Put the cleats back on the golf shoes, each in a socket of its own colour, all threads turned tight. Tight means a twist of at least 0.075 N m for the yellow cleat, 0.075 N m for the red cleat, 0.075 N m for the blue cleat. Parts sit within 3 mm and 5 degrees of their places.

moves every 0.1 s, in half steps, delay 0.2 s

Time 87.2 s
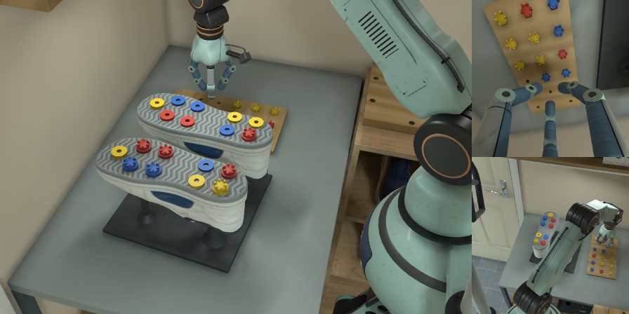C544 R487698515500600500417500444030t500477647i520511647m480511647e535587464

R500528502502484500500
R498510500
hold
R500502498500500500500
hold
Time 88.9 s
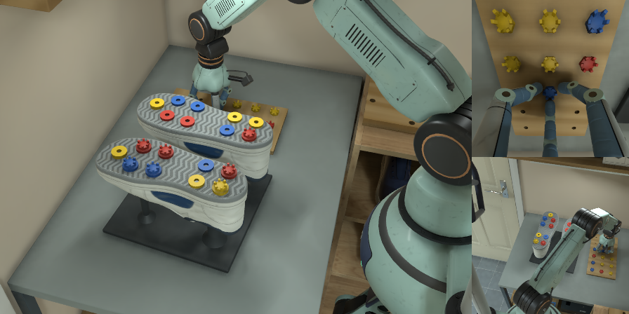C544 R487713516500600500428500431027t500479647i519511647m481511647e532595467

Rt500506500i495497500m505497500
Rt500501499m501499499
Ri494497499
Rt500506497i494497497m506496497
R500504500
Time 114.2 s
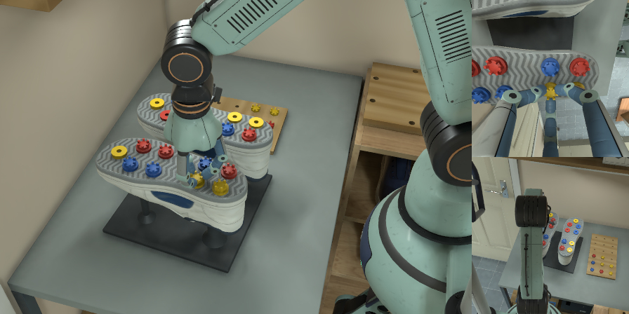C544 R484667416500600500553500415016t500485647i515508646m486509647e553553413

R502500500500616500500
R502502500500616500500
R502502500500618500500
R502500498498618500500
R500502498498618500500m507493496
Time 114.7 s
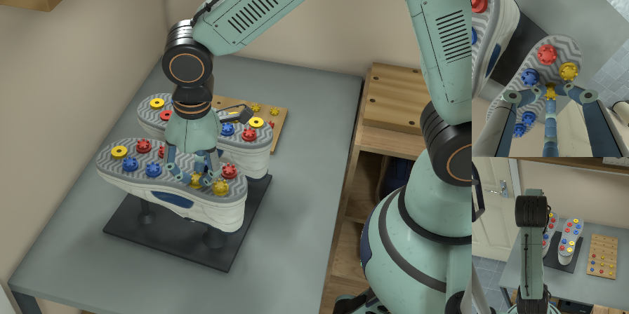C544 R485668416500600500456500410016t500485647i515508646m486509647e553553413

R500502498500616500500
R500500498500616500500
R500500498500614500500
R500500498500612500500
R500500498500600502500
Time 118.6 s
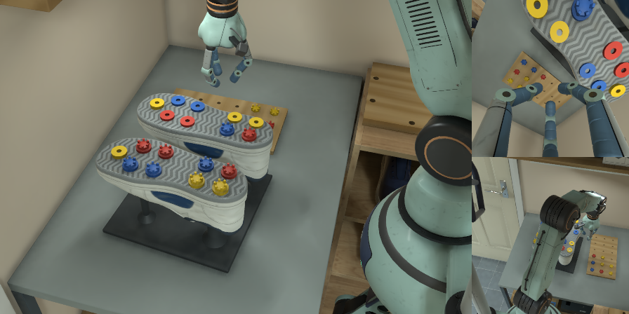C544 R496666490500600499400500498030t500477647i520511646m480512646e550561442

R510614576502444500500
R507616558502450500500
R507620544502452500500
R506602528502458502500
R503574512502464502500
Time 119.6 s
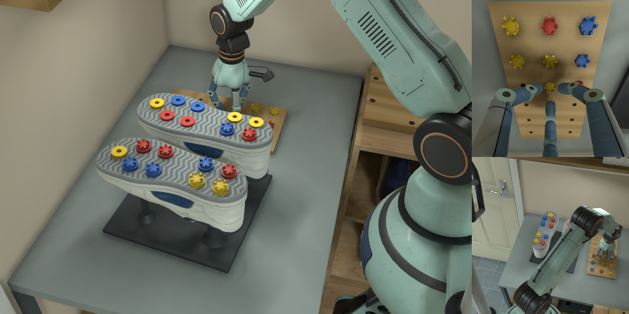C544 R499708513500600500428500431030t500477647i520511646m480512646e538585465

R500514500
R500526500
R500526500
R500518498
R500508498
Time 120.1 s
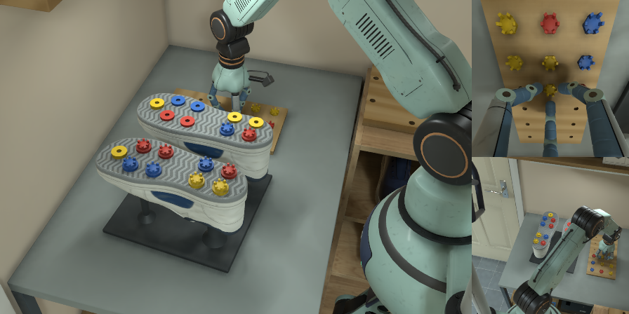C544 R499713513500600500428500431030t500477647i520511646m480512646e537588466

R500502500
hold
Rt500500499
Rt500506499i496498500m504497500
Rt500505500
Ri496498500
Rt500504500i496497500m504498500
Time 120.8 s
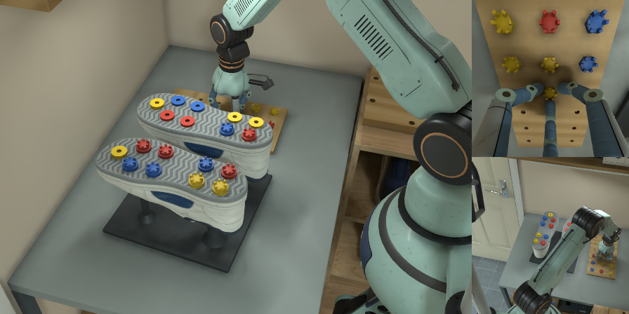C544 R499714513500600500428500431022t500482646i517510646m483510647e537588466

Rt500505500i496497500m504498500
Rt500505500i496497500m504498500
Rt500502499i497498499m503498499
Rt500502498i496498498m504498498
R500500500
R500488500
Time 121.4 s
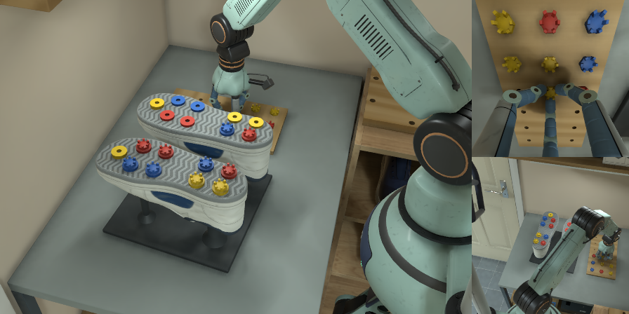C544 R499713513500600500428500431018t500484647i515508647m485509647e537588466

R498470500502498500500m503498498
R496440502502490500500
R490416503500482498500
R480396501500476498500
R472388494498472500500
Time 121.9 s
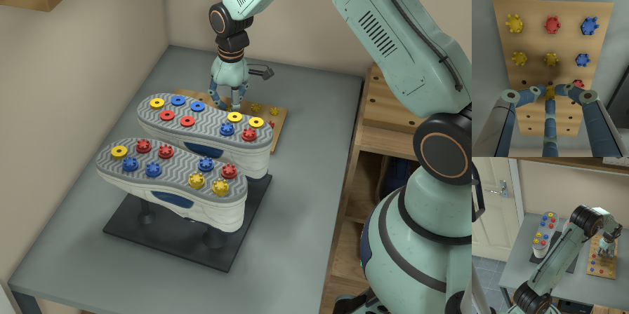C544 R498699513500600501434501425018t500484647i514508647m485508647e539581463

R471388476498468500500
R471392456500464500500
R474406431500462498500
R477420413500462498500
R478436401500460500500
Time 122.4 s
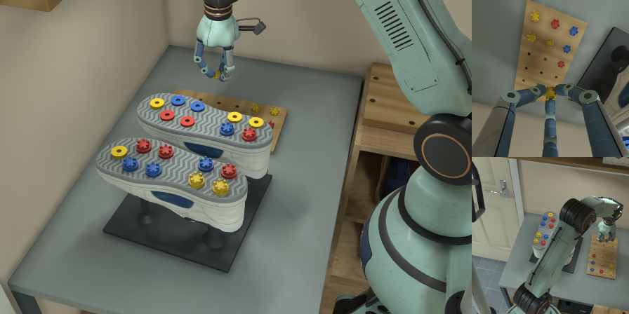C544 R491673504500600501459501409018t500484646i514508647m485508647e544568450

R478450393498460500500
R476462389498460498500
R469470386498458498500
R461480388498458500500
R453488389498458500500
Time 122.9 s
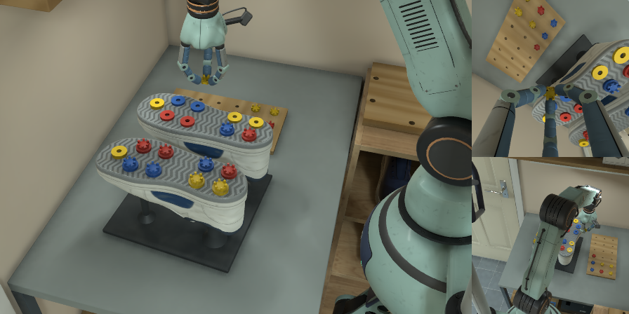C544 R483659471500600501500501400018t500484646i514508647m485508647e550558433

R442494391498460500500
R432500398498462500500
R421506410498464500500
R411512419498464500500
R406516435500468502500
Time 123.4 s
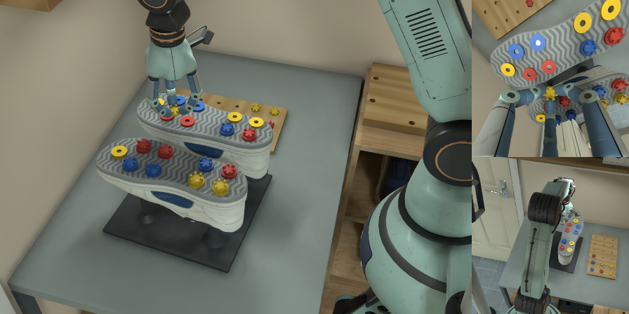C544 R465658444500600501536501407018t500484646i514508647m485508647e543559424

R411518455500472502500
R430516472498474500500
R455514489498480502500
R478508497498488502500
hold
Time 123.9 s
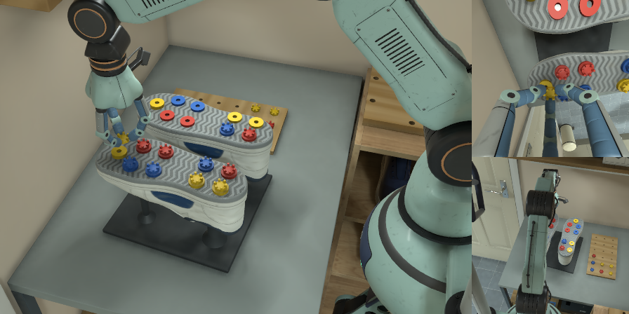C544 R448662435500600501556500417018t500484646i514508647m485508647e528570421

hold
hold
hold
R500516500t500504499i495497497m505497498
R498528502t500505498i493496496m507496497
R498526502
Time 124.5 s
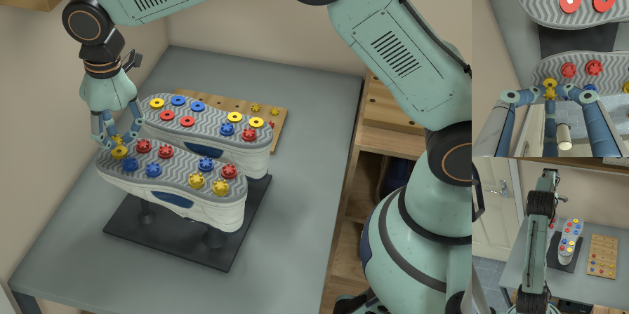C544 R447662435499600500558500418018t500484646i514508647m485508647e527571421

R500516500500504500500t500506497
R502510500502520500500
R500504500502542500500
R500502500500574500500
R500502500500600502500
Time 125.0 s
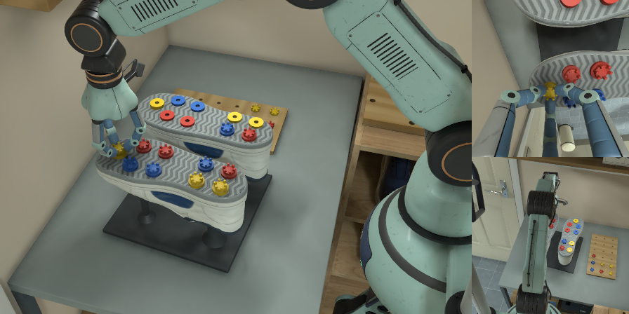C544 R447667435500600501549501413017t500484646i514508646m485508646e526572421

R500502500500612502500
R500502498500616500500
R500502498498618500500
R500502500500616500500
R500500500500618500500
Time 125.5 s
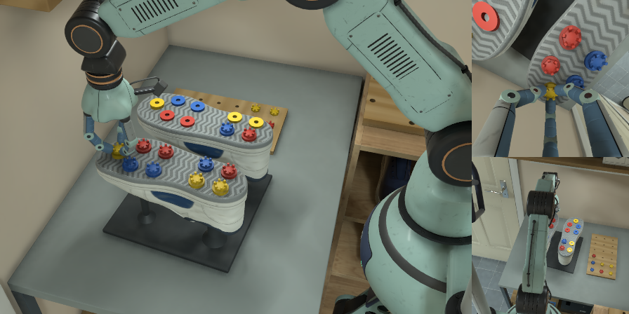C544 R447668435500600501456501410017t500484646i514508646m486508646e526572421

R500500498500618502500
R500502500500616502500
R500502500500616500500
R500500500498612500500
R498500500500606502500
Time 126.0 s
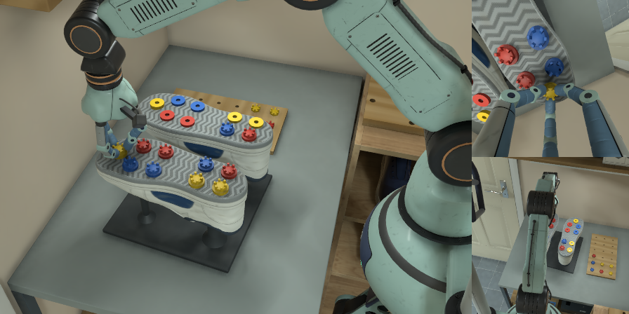C544 R447668435500600500400501498017t500484646i514508646m486509646e526573421

R500500500500594500500
R500500500500580500500
R498502500500562500500t500505498m506494496
R498500500500552502500
R498500500500544502500i491499496
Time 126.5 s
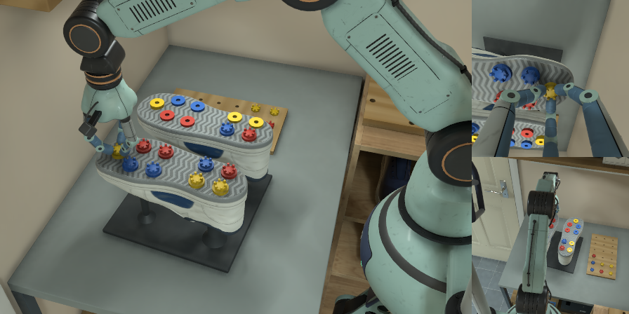C544 R447668435501600500434501575017t500484646i515507646m486509646e525573422

R498500500500538500500
R498500498500528500500i491500497m504493497
R498500500500518500500
R500500500500498500500
Ri491501497m504491497
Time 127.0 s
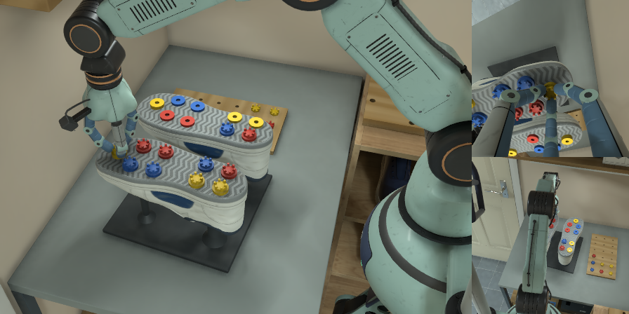C544 R447668435500600499463501593017t500484646i515506646m487510646e526573422

hold
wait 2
Rt500504498i493500497m504494497
R500496500t500502499i497500499m501497499
R500484500t500499500i501500500m499500500
R502474504500498500500t500497500i503502500m497501500
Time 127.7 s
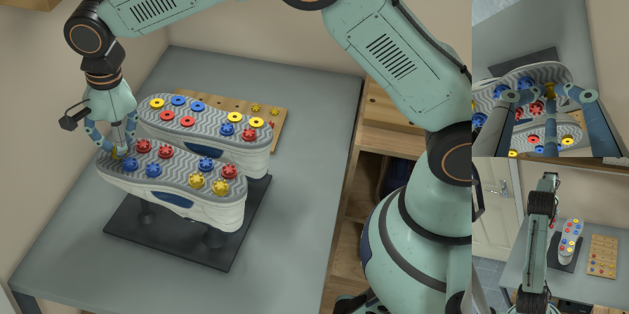C544 R447668435501600499461501592018t500484646i515507646m486510646e526573422

R515470515500486500500t500495500i504502500m496503500
R534476532500472500500t500495500i504503500m496503500
R557476557500460500500t500496500m497501500
R577476578500454498500i501502500m498500500
R583480589500448498500
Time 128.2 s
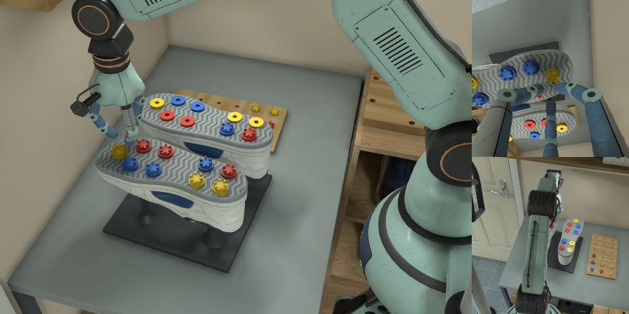C544 R454661442500600500444500583028t500478646i519510646m482512646e532567424

R586486595500444500500
R586494595502440500500m499500500
R586502597502438498500
R584510597502436498500
R580518600500436498500
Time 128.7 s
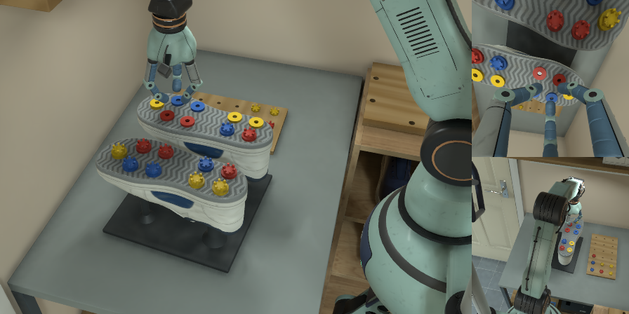C544 R477658467500600500410500543029t500477646i519511646m480512646e546559431

R572534598500436498500
R564552596502436498500
R547576583502438498500
R530598566502440500500
R511616545502444500500
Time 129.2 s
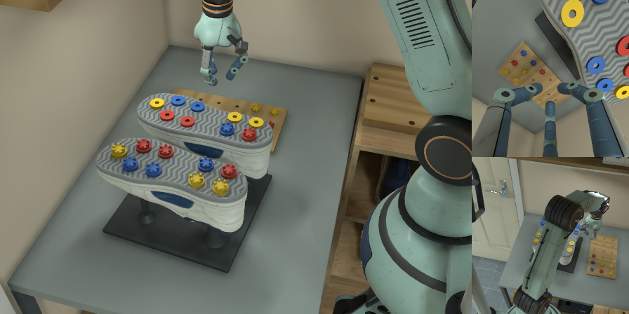C544 R495672495500600500402500480030t500477646i519511646m480512646e549562443

R499624524502448500500
R495620510502452500500
R494610502500456500500
R496584500500462500500
R498556498500470502500
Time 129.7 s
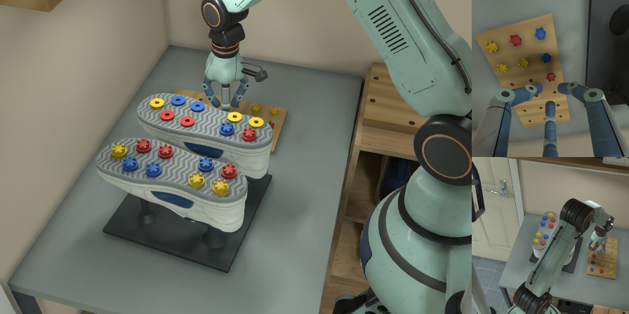C544 R496701500500600500419500442030t500477646i519511646m480512646e538577456

R500526498502482502500
hold
R498500500500500500500
R498500500
hold
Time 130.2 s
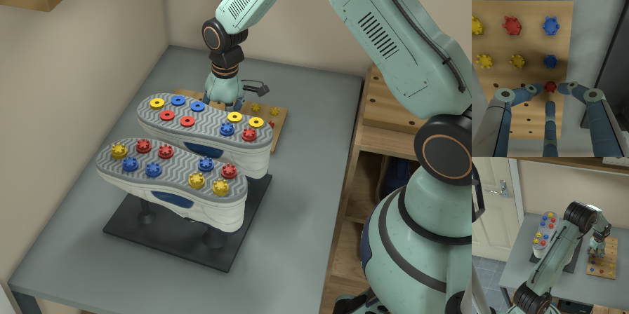C544 R495709500500600500428500430030t500477646i519511646m480512646e536581458

R500502500
R500514500500502500500
R500526500500504500500
R500526500
R500518500
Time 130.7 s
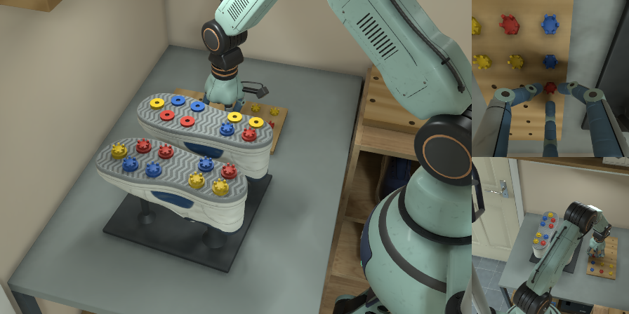C544 R495711500500600500427500432030t500477646i519511646m480512646e535583459

R500510500
hold
hold
Rt500504500i497498500m504498500
hold
Rt500504500
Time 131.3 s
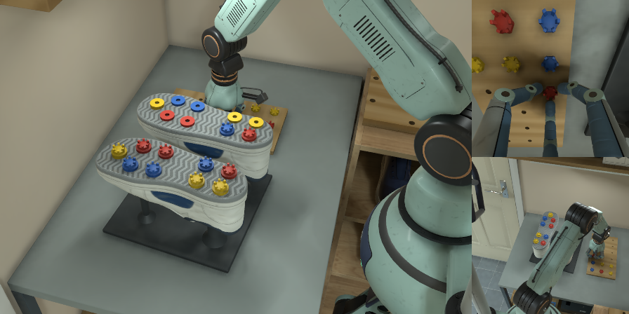C544 R495714500500600500427500432029t500478646i519511646m480511646e534584460

Rt500504500i496498500m504498500
Rt500504500m504498500
R500502500t500504500i496498500m504498500
Rt500500501i495498500m501499500
Rt500499500i495498500m499500500
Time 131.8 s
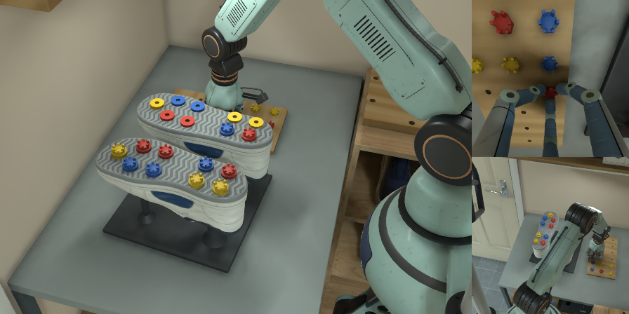C544 R495714500500600500427500432019t500483647i517509647m485509647e534584460

Ri494497500
Ri494497499
Rt500503499i496498498m503499499
Rt500505498i495498497m505497498
R500496502
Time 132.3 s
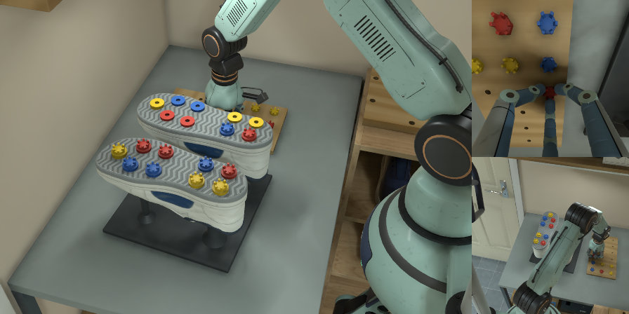C544 R495713500500600500427500432019t500482647i514508647m484509647e534584460

R500482502
R500454500502494500500t500503499
R500422498502482498500i497498498
R498400494500468498500
R493382488500460500500
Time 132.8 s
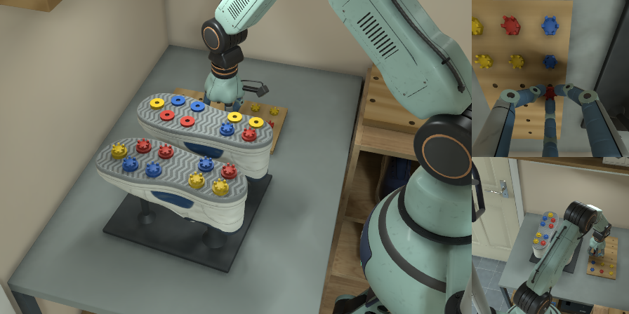C544 R495704500500600501431501428018t500483647i514508647m485508647e537579457

R491376478500454500500
R486376469500448498500
R479388453500446498500
R470396434498444500500
R465418414498444498500
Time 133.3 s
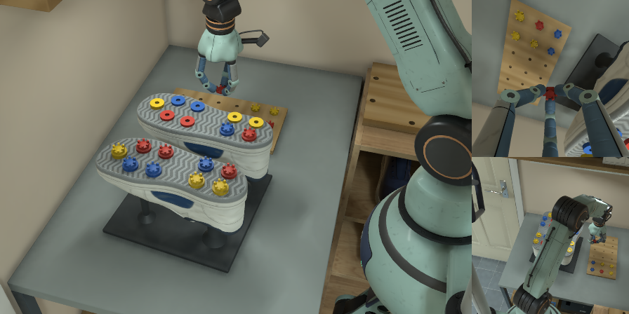C544 R492672492500600501469501405018t500483647i514508646m485508647e547563443

R458442398500446498500
R454470391500448500500
R454496394498452500500
R463514412498456500500
R475520443498464500500
